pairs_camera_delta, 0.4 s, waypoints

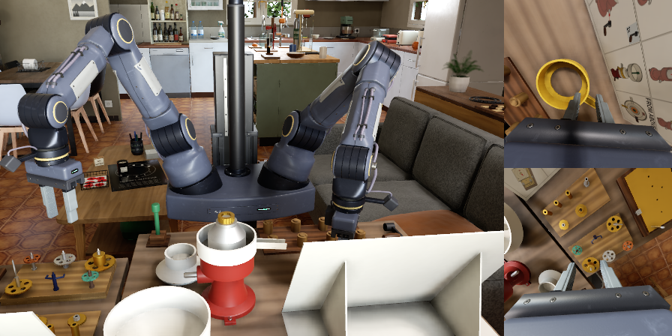R -406 98 887, 0 93 36, -92 -14 36, 46. L 205 197 936, 0 93 37, -34 35 -87, 28. Base. Camera 614, 0 -93 -36

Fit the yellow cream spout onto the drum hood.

R: position x=+0 y=+0 z=+0 | L: position x=+2 y=+56 z=+21 rotation rx=-0.4 ry=-0.5 rz=+0.2 | base forward=+0 left=+0 turn_left=+0.0
